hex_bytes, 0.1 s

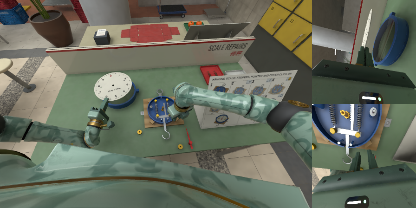R 110 550 258, 0 100 1, 89 0 46, 21. L -266 511 340, 16 -2 99, 1 100 2, 2. Base. Head 9 58. Camera 633, 0 85 53, 100 0 0

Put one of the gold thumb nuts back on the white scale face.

7607BB80D7F2806694AE3800800800800800800FFF800800800800800
